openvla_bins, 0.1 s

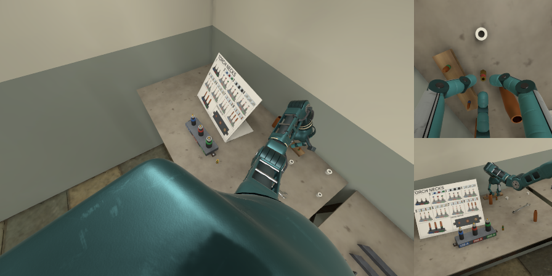R 423 31 746, 0 53 85, -92 -34 21, 26, tips 0 -21 153, 18 11 152, -18 11 152. Base. Camera 709, 0 -53 -85

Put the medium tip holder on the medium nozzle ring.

128 132 134 128 129 129 44 128 129 128 127 127 128 129 127 128 128 128 128
